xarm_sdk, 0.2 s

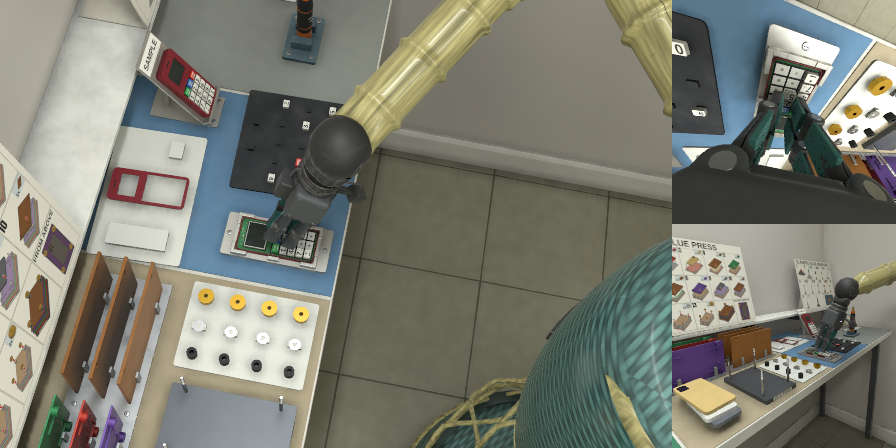R 611 118 844, 13 34 -93, -58 79 20, 13. Base. Camera 158 548 2245, 26 -32 -91, -70 -71 5
arm.set_servo_cartesian([610.7, 117.8, 844.0, 167.8, 17.5, -147.5])
arm.set_gripper_position(99)
base.move(0.0, 0.0, 0.0)

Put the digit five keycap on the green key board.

arm.set_servo_cartesian([610.4, 116.6, 842.9, 167.9, 17.5, -147.4])
arm.set_gripper_position(55)
